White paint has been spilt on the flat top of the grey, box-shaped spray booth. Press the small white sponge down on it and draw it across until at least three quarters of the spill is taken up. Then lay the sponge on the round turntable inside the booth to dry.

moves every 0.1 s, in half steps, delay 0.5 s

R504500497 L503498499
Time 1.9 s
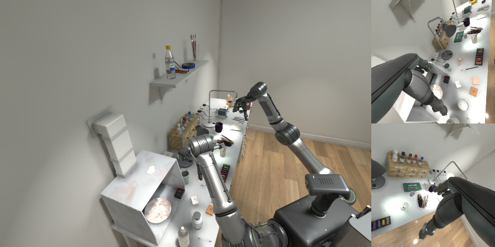C533 R586656513501600500463500593114t518487647i525624648m505625649r485625645l467623622e645664460 L500656393500600500537500407114t518513647i525376648m505376649r485375645l467377622e535653308

hold
Li501500500r500512501l500503502
Li502500500m501500500r500549492l502526508
R505498498 Li503500500m502500500r502570465l507563495
Lm503500500r503559437l509572461
Lm502500500r503528448l506546446
Lr501506474l502513457
Ll499498481
Lr500500497l500498494
R504496497 L504496497r500500497l501500498
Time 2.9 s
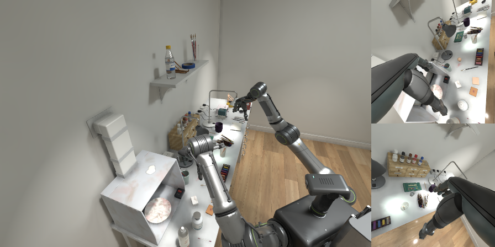C533 R586656513501600500463500593114t518487647i525624648m505625649r485625645l467623622e645664460 L500656393500600500537500407114t518513647i527376649m506376649r485425635l469409630e535653308

R504492497e499492497 L504490497r500499496l501500498e497494501
R504484497e498486499 L504484497r500500498e497486501
R504476497e497480501 L503474499r500499498l500500499e496476503
R504468500e497470501 L503466499e496468503
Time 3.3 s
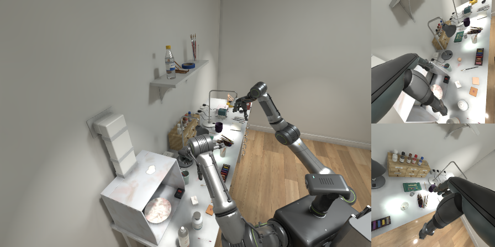C533 R586656513501600500463500593114t518487647i525624648m505625649r485625645l467623622e645664460 L500656393500600500537500407114t518513647i528376648m508376649r488453583l474454574e535653308

R504460497e498460499 L503458499e496460503
R504450497e498452499 L504450497e497452501
R504442497e498442495 L505442498e498444504
R504434497e501428485 L505434498e502438505
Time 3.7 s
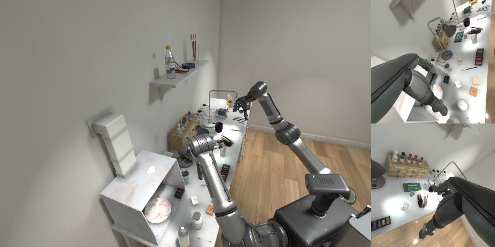C533 R586655513501600500463500593114t518487647i525624648m505625649r485625645l467623622e645663459 L500655393500600500537500407114t518513647i528376648m508376649r488453579l475453571e535653308

R504428497e505406464 L503426499e506432510
R505430498e504410466 L503428499e506434510
R505434498e502422479 L503432499e503438508
R505436498e500430487 L503436499e500440504
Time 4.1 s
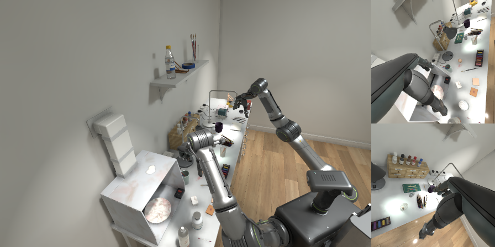C533 R586649513501600500463500593114t518487647i525624648m505625649r485625645l467623622e645658459 L500649393500600500537500407114t518513647i528376648m508376649r488452579l475454571e535647308

R503440499e498438495 L503438499e498440504
R503440499e498438495 L503438499e498442504
R504442497e496450507 L504442497e496444500
R504442497e496450507 L504440497e496442500
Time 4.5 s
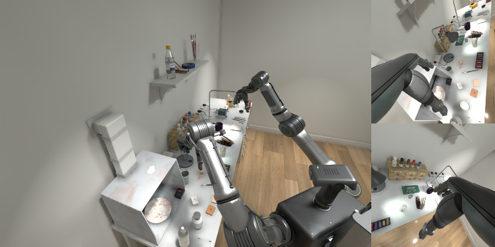C533 R586638513501600500463501593114t518487647i525624648m505625649r485625645l467623622e645645456 L500639393500600500537500407114t518513647i528376648m508376649r488452579l475454571e536637309

R505440498e498446504 L504440497e497442501
R505438498e500434491 L504436500e498440504
R506440496e499440497 L505438498e498440504
R506438496e501434489 L505436498e500440504
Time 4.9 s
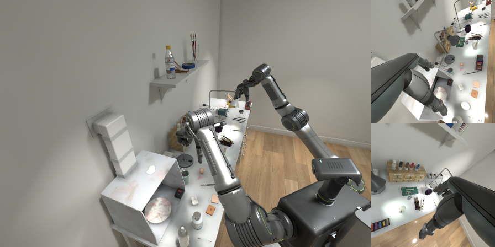C533 R586629513501600500463500593114t518487647i525624648m505625649r485625645l467623622e646634454 L500629393500600500537500407114t518513647i528376648m508376649r488452579l475454571e536627309

R505440496e499440497 L504440497e498442504
R504442497e497444501 L503440499e496442503
R504440497e498440499 L503440499e496442503
R505442498e497448505 L503440499e496442503
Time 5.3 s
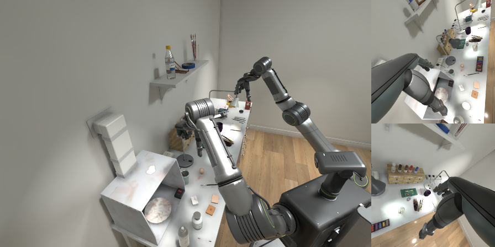C533 R586619513501600500463500593114t518487647i525624648m505625649r485625645l467623622e645625455 L500620393500600500537500407114t518513647i528376648m508376649r488452579l475454571e536618309

R505438498e500434491 L503438499e498440504
R506440496e497444501 L504438497e496442503
R506438496e499436493 L504436497e498440504
R505442496e496446503 L504438497e496442503
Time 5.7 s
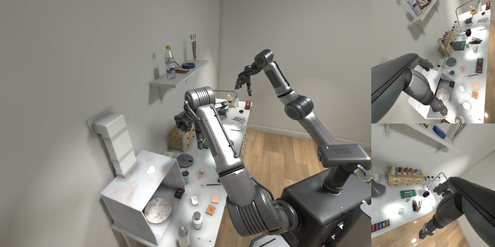C533 R586610513501600500463500593114t518487647i525624648m505625649r485625645l467623622e646616455 L500610393500600500537500407114t518513647i528376648m508376649r488452579l475454571e536608309

R504440497e498438495 L505438498e498440504
R504440497e498438495 L504438500e498440504
R505442498e498446504 L504440500e496442503
R506442496e498446504 L504440497e496442503
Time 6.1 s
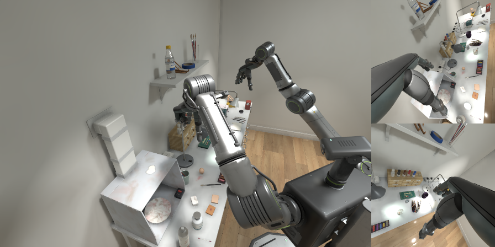C533 R586600513501600500463500593114t518487647i525624648m505625649r485625645l467623622e646606455 L500601393500600500537500407114t518513647i528376648m508376649r488452579l475454571e536599309

R505442498e497444501 L504440497e496442503
R505440498e500434491 L504436497e498440504
R506440496e498438495 L504438497e498440504
R506442496e497446501 L504440497e496442503
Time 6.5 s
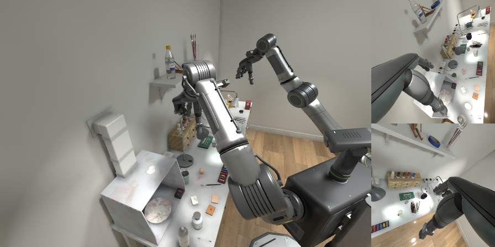C533 R586591513501600500463500593114t518487647i525624648m505625649r485625645l467623622e646597455 L500592393500600500537500407114t518513647i528376648m508376649r488452579l475454571e536590309

R506442496e498446504 L505440498e496442503
R505442498e499440497 L504438500e498440504
R505440498e499436493 L504438500e498440504
R506442496e498442499 L504440497e496442503
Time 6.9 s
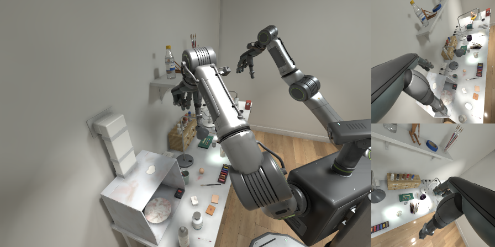C533 R586582513501600500463500593114t518487647i525624648m505625649r485625645l467623622e645588455 L500582393500600500537500407114t518513647i528376648m508376649r488452579l475454571e536580309

R506442496e497444501 L504440497e496442503
R505444496e496450507 L504442497e495444502
R506448496e494460517 L504446500e494446499
R505454498e493472528 L504452500e488450496
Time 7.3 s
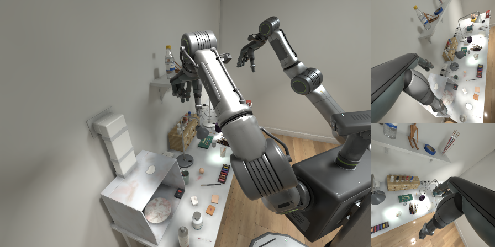C533 R586573513501600500463500593114t518487647i525624648m505625649r485625645l467623622e645579455 L500573393500600500537500407114t518513647i528376648m508376649r488452579l475454571e536571309

R505462498e493476523 L504460500e490458497
R505470498e496478512 L504468497e494468499
R506480496e497480501 L504476497e496478503
hold
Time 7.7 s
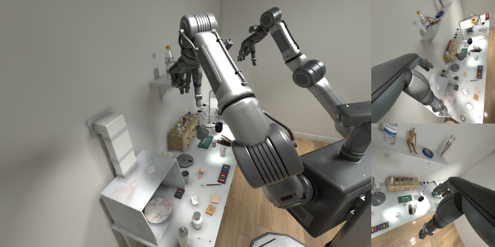C533 R586563513501600500463500593114t518487647i525624648m505625649r485625645l467623622e645570456 L500564393500600500537500407114t518513647i528376648m508376649r488452579l475454571e536562309

hold
R506496496
hold
hold
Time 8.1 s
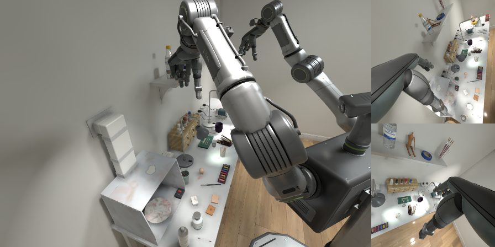C533 R586557513501600500463500593114t518487647i525624648m505625649r485625645l467623622e645566460 L500558393500600500537500407114t518513647i528376648m508376649r488452579l475454571e535555308

hold
L504496497
R506492496e499492497 L504490497e498494504
R506482496e499482497 L505480498e498482504
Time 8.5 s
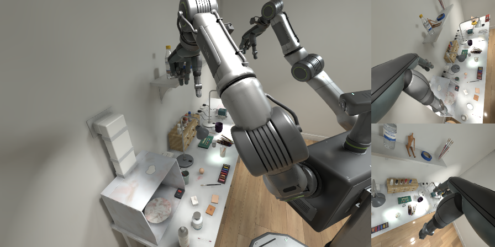C533 R586556513501600500463500593114t518487647i525624648m505625649r485625645l467623622e645565460 L500556393500600500537500407114t518513647i528376648m508376649r488452579l475454571e535554308

R506468496e499468497 L505466498e498468504
R506452496e500450491 L505450498e500454504
R506438496e502426479 L504438497e503442508
R505428496e505404460 L504428497e505434512
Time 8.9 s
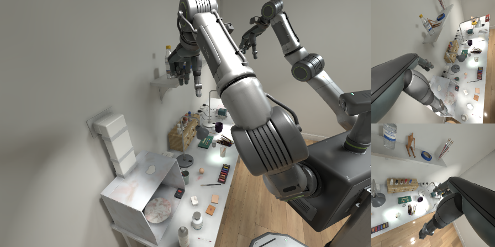C533 R586556513501600500463500593114t518487647i525624648m505625649r485625645l467623622e645564460 L500556393500600500537500407114t518513647i528376648m508376649r488452579l475454571e535554308

R505432496e503416472 L504430497e502436510
R505434496e501420476 L504432497e503436508
R505440498e499432488 L505436498e499438506
R504440500e500434491 L504438500e499440506
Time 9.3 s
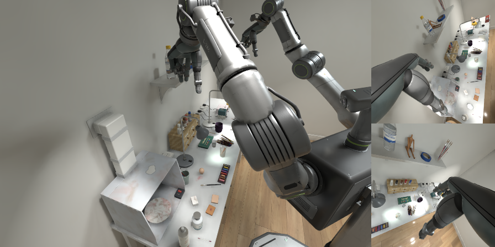C533 R586552513501600500463500593114t518487647i525624648m505625649r485625645l467623622e645560459 L500552393500600500537500407114t518513647i528376648m508376649r488452579l475454571e535550308

R505440498e498438495 L504438500e498440504
R506440496e498442499 L505438498e496442503
R506440496e497444501 L506440496e496442503
R506442496e495450509 L505440496e495442502
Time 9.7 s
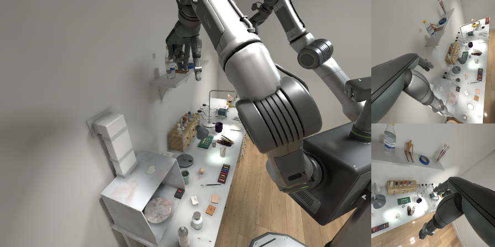C533 R586541513501600500463500593114t518487647i525624648m505625649r485625645l467623622e645547455 L500541393500600500537500407114t518513647i528376648m508376649r488452579l475454571e536539309

R506440496e498440499 L504438497e496440503
R506440496e497442501 L503438499e495440504
R506440496e499436493 L504436500e497438505
R506442496e497444501 L505438498e498440504
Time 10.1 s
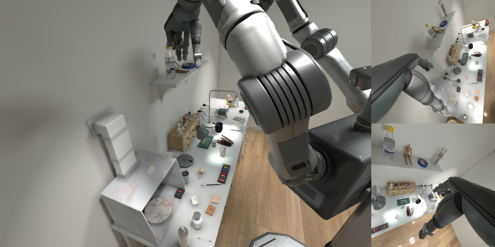C533 R586531513501600500463500593114t518487647i525624648m505625649r485625645l467623622e646537454 L500532393500600500537500407114t518513647i528376648m508376649r488452579l475454571e536530309

R506446496e495456513 L505444498e495444502
R506456496e492478534 L506454496e487452495
R506470496e493488528 L505468498e488466496
hold
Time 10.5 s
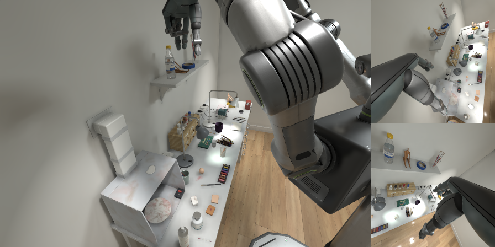C533 R586522513501600500463500593114t518487647i525624648m505625649r485625645l467623622e645528455 L500522393500600500537500407114t518513647i528376648m508376649r488452579l475454571e536521309

L503490499
hold
hold
hold
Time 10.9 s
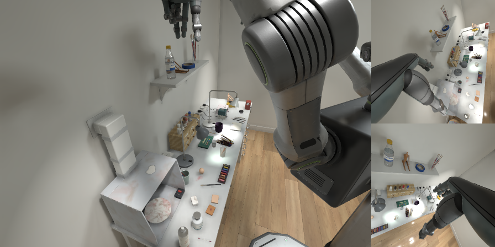C533 R586513513500600500463500593114t518487647i525624648m505625649r485625645l467623622e645521457 L500514393500600500537500407114t518513647i528376648m508376649r488452579l475454571e536512308

hold
hold
L504520506499500502500t500497501i500505501m500503500
L504544513496500503500t500494501i500509501m500506500
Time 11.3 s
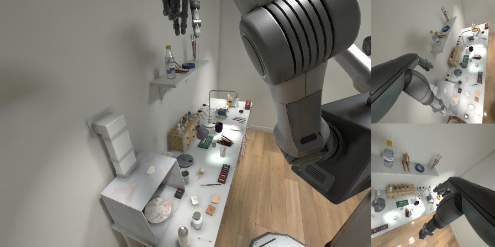C533 R585512513501600500463500593114t518487647i525624648m505625649r485625645l467623622e645521460 L500512393500600500537500407114t518513647i528376648m508376649r488452579l475454571e535509307

L504578522495502506500t500491501i500511500m500509500
L503602529492502507500t500490500i500505500m500510500
L505622534493502510500t500496500i500503500m500505500
L505634539493502510500t500496500i500503500m500505500
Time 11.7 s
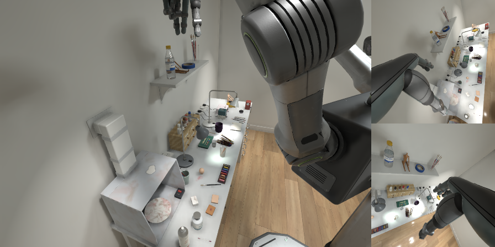C533 R586511513501600500463500593114t518487647i525624648m505625649r485625645l467623622e645520460 L500512393500600500537500407114t518513647i528376648m508376649r488452579l475454571e535509307

L507640539493502510500t500497500i500502500m500501500
L508642542493504510500t500487501i500505500m500506500r500500498l500500498
L509642540493504510500t500499500i500501500m500502500r500500501l500500501
L510642541493502510500t500494500i500503500m500504500r500500499l501500500
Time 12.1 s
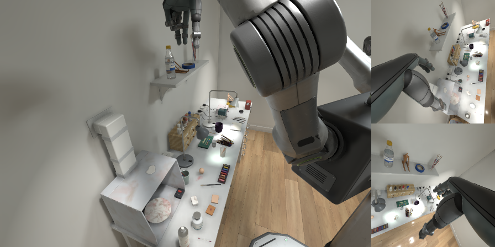C533 R586511513501600500463500593114t518487647i525624648m505625649r485625645l467623622e645520460 L500522396498600497536498407099t518503648i528387649m508385649r488452579l475454571e530514305

L509642540493502510500t500505499i500498500m500499500r500500501l500500501
L508642538493502510500
L506642537493502510500
L504640536494502508500e414610562
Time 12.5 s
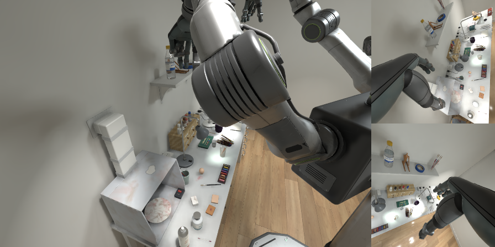C533 R586511513501600500463500593114t518487647i525624648m505625649r485625645l467623622e645520460 L500544402493599493536496407090t518497648i528390649m508389649r488452578l475454570e516525305

L502632530494502508500e432596553
L502624526496502507500l501500500e454572537
L502620521496502507500e460574534
L502626519496504507500e451604542
